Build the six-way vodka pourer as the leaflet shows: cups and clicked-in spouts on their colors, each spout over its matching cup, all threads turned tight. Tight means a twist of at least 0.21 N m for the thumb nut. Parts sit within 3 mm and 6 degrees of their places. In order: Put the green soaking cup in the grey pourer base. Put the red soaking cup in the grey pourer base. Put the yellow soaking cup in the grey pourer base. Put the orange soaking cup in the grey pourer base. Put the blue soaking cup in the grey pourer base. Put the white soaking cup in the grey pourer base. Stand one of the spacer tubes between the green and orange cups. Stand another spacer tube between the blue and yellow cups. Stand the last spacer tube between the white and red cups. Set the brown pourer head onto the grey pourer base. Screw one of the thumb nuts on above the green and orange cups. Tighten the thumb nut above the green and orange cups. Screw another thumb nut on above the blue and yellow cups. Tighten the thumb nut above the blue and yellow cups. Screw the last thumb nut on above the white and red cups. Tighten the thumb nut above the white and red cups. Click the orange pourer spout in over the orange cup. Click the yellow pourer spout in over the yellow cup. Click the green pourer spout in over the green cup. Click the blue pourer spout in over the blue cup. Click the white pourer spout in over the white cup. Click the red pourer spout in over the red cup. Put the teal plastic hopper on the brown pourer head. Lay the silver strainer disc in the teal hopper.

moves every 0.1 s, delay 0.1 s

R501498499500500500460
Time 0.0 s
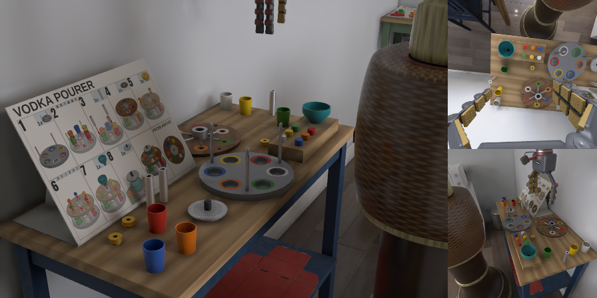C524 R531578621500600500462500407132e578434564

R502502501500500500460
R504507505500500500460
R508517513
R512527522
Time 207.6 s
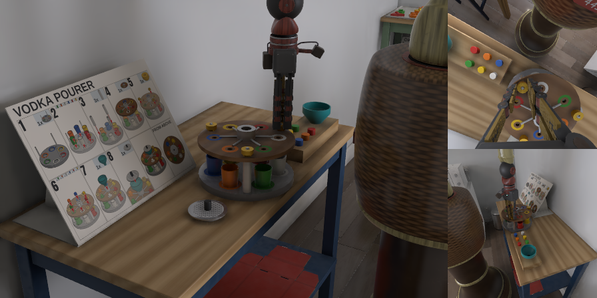C524 R533622569500600500491500400025e542449564

R500499501501539501500
R500499501501534500500
R500499502501532500500
R500499502500532500500
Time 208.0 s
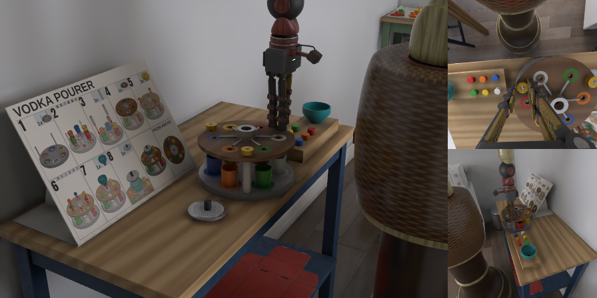C524 R533622569500600500441500419025e542449564

R500499502500532500500
R500499502500532500500
R500499502500532501500
R500499502501532501500
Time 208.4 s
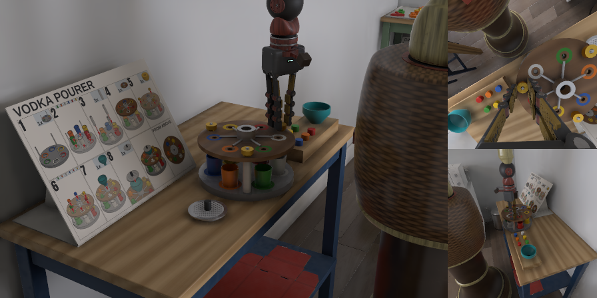C524 R533622569500600500410500457025e543449563

R500499502501532501500
R500499502501532501500
R500499502501532501500
R500499502501532501500
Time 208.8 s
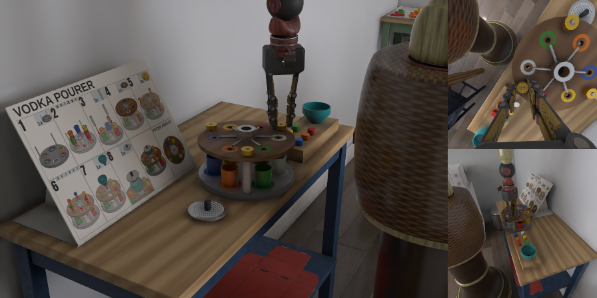C524 R533622569500600500400500494025e543449563

R500499502501532501500
R500499502501532500500
R500499502501531500500
R500499502501532501500
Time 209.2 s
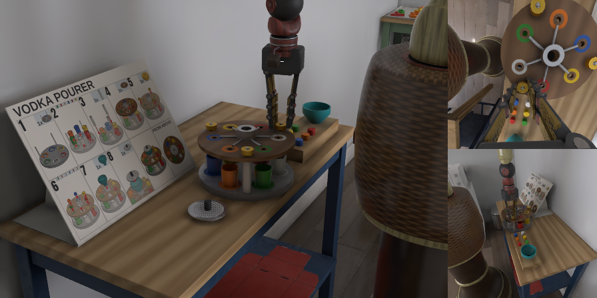C524 R533622569501600500409501542025e542449564

R501499502501532501500
R501499502501532501500
R501499502501532501500
R500499502501532500500
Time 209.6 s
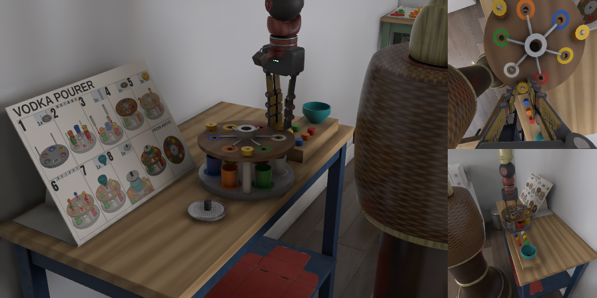C524 R533622569500600500435500576025e543449563

R500499502501531500500
R502500500500496500500
hold
hold
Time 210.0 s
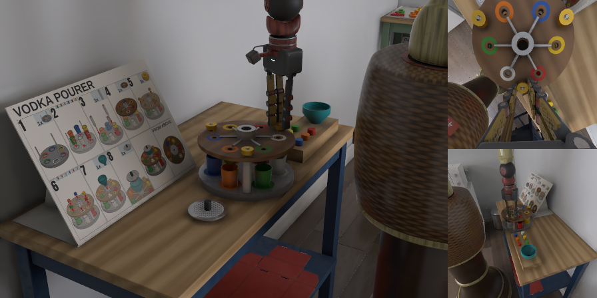C524 R533622569501600500442501582025e542449564

hold
hold
R503500501500501501510
R503500501500501502508
hold
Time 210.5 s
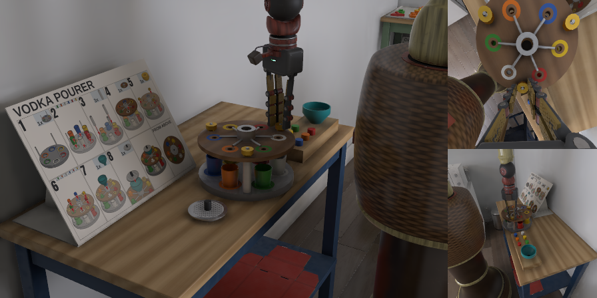C524 R533622569501600500441501581025e542449563

R503500501501498501500
R503500501501479500500
R502500501500458500500
R502499500500445500500
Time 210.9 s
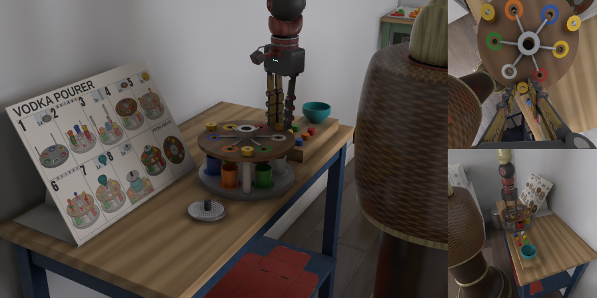C524 R533623569499600500433500574032e545450563

R503499499500442501485
R502499499500442501500
R502499500500447500500
R502500499499466500500
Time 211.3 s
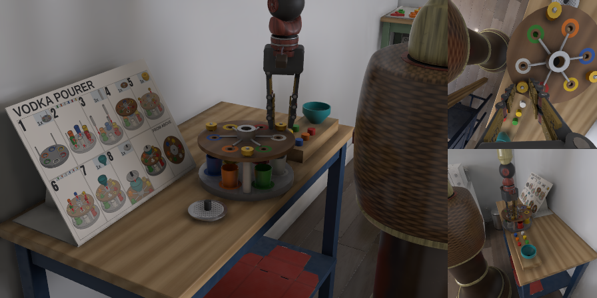C524 R533622569499600500400499502028e546450562

R502500500499490500500
R503500500500519500500
R503500499500541500491
R503500499500553500500
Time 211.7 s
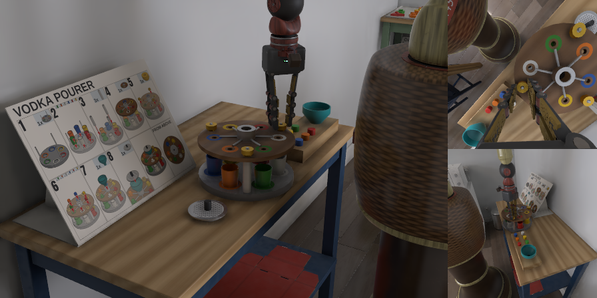C524 R533622569499600499402499482025e547450562

R502500500500555500490
R502500500501555500500
R503500501501551500500
R504500501500534500500
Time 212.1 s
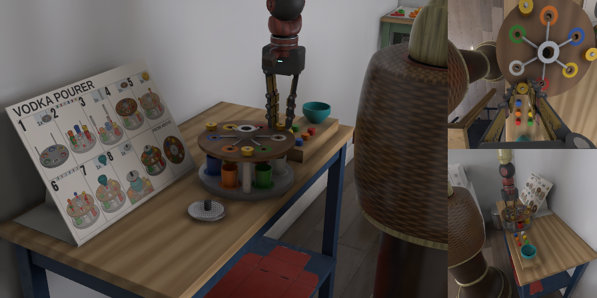C524 R533622568499600500420499560025e545449562

R504500501
hold
hold
R504499501501503500515
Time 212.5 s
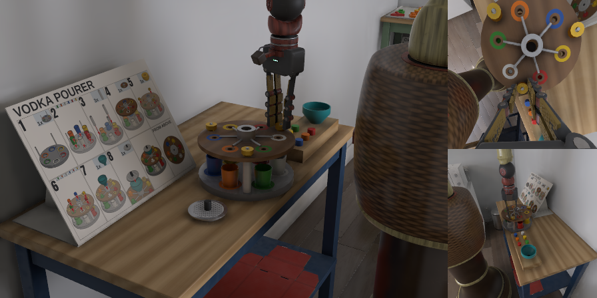C524 R532622569499600499432500574025e546450562

hold
hold
hold
hold
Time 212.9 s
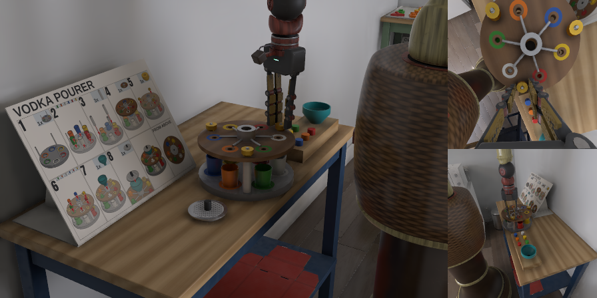C524 R533622569499600500434499575037e546449562

R501499500
R501494499
R502488499500500500490
R503486501500499500500
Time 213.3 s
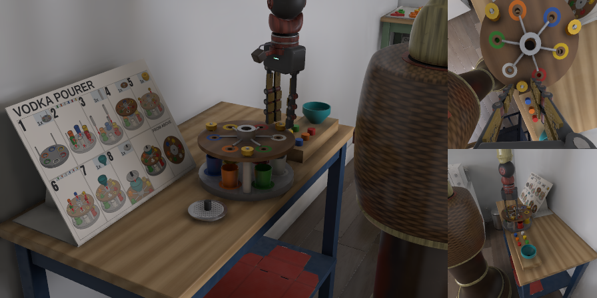C524 R533621569499600500434499575040e545448562

R504488502500498500500
R505489502500498500500
R505488503500498500500
R508488506500497499500
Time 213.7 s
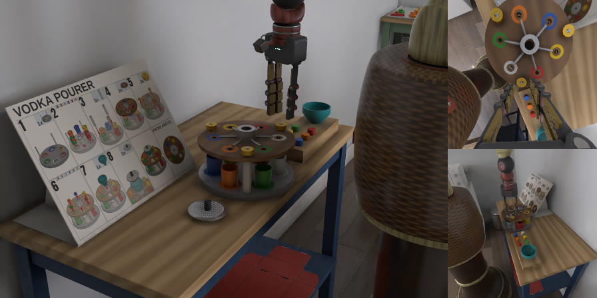C524 R534615570498600500432499573030e548442562

R515491517500494499500e514496510
R522497528500492499500e519501519
R529509535500490499500
R531515539500489499500
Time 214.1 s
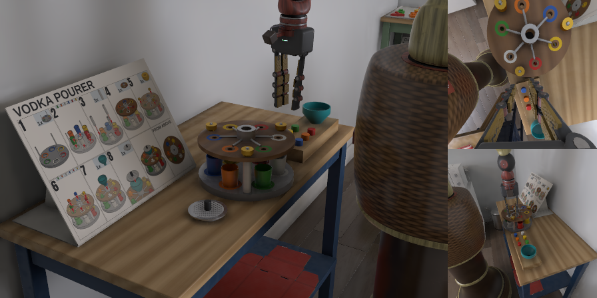C524 R539613577499600500426499568030e554440566

R530525538500489499500
R525530532500489500500
R521534524500489501500
R515532516500491501500
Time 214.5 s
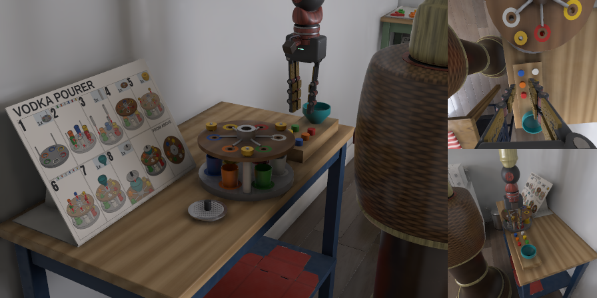C524 R550623593500600500416500555030e557448583

R508524508500493501500
R502514503
R500505500e518511474
Re520506471
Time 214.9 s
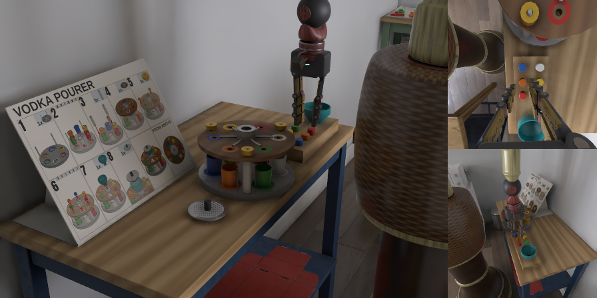C524 R553633597499600499412500548030e557459593

Re521504470
Re521505471
hold
R501500499500499500500
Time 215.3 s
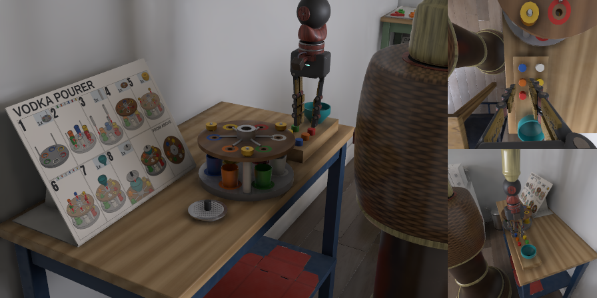C524 R553633597499600500412499548030e557459594

hold
R499503498
R498508498
R499514498
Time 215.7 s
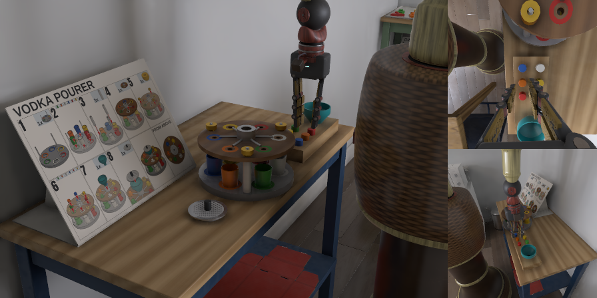C524 R553634597499600499412500547030e556460594

R500515499500500500483
R501512498
R501506498
hold
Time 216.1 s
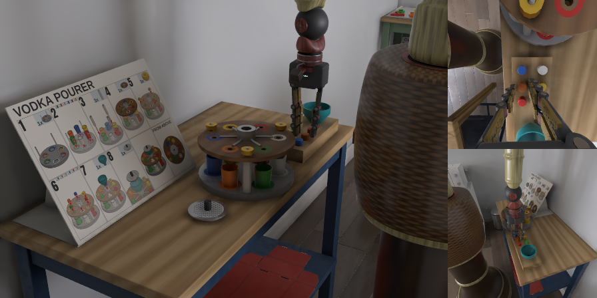C524 R552640596500600499412500547030e553466597

R500499499
hold
R500499499
hold
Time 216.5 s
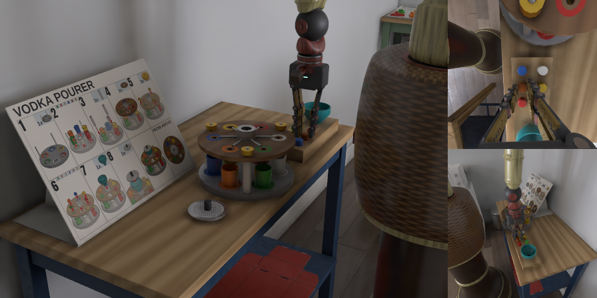C524 R552640596499600499412500547020e553467597

hold
hold
R501499499500500500490
hold
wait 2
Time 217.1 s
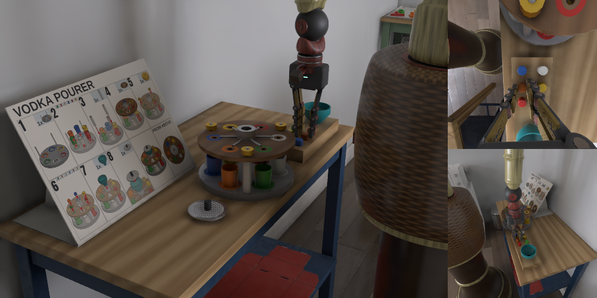C524 R552640596499600499412500547019e553467597

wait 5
Re512502480
Re515502476
Re518502473
Re520503471
Re505501488
Re505501488
Re505501488
Re505501488
Re505501488
Re505501488
Re505501488
Re505501488
Re505501488
Re505501488
Re505501488
Re505501488
Re505501488
Re526503463
Re526503463
Re526503463
Re526504463
Re526504463
Re526504462
R500497498
R500492498
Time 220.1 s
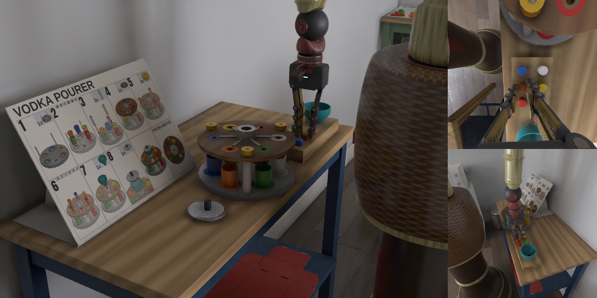C524 R552640596500600499412500547019e553467597

R500484499
R500476499
R500470498
R500469498500499500500
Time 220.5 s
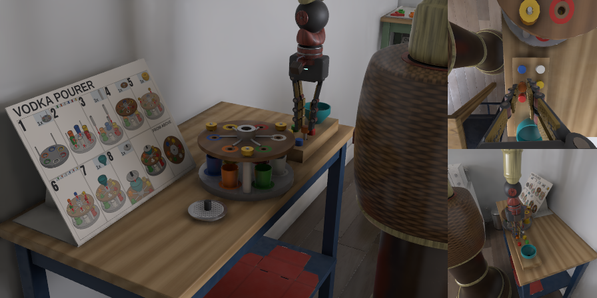C524 R552634596499600499412500547019e555461594

R499475496
R497483495500499500500
R495487494500499500500
R496488493500498501500
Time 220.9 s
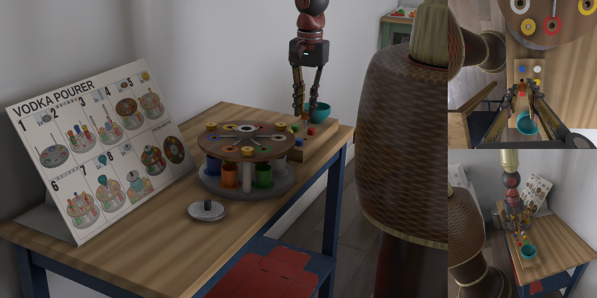C524 R551624595500600500411500546019e558451586

R497488492
R498490493500499501500
R499494495
hold
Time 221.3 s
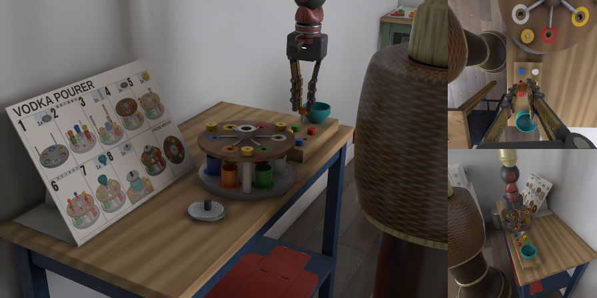C524 R549620593499600501410499545019e559447583

hold
hold
hold
hold
hold
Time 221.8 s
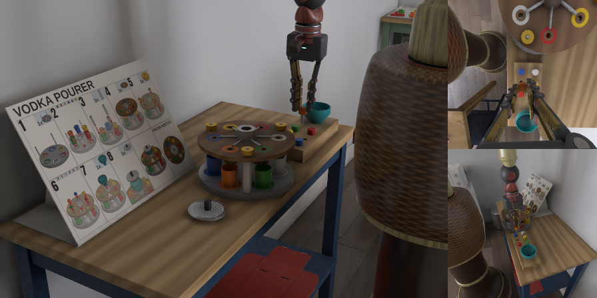C524 R549620593499600501411499545019e559447583

R501498499
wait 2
R501499499499517501500
R501499499500535501500
R501498499500543500500
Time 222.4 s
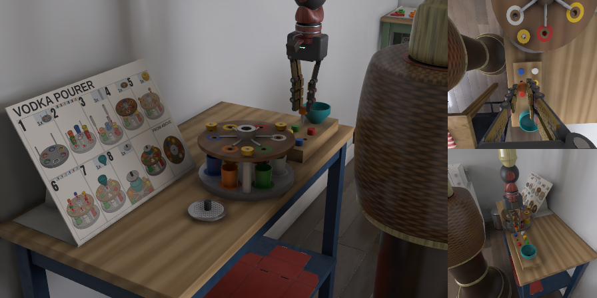C524 R550621593499600501419499558019e559447583

R500498499500543500500
R500498499500543500500
R500498499500541500500
R501495499500526500500
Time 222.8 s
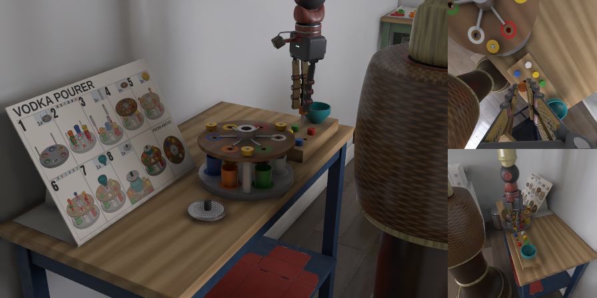C524 R549620593499600501468499595019e559447583

R502493498501510500500
R502491498
R502491498
R500486497500498499500
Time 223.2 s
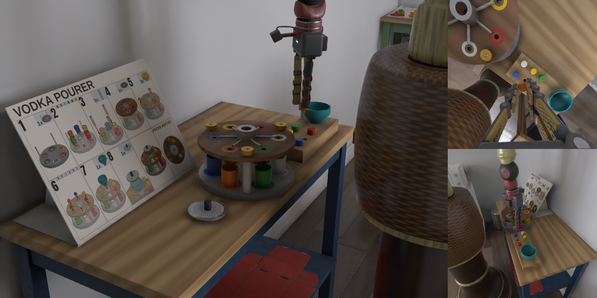C524 R549617593499600502483498599019e560445581

R497476494500495499500
R490472487500490499500
R482476478500485499500
R475483470499481499500e491491468
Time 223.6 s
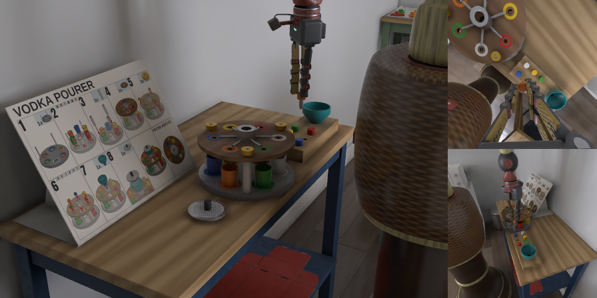C524 R545608588499600502471498596019e563437570

R471489468499480500500
R470492468499480500500
R471493468499480501500
R471495467499479501500
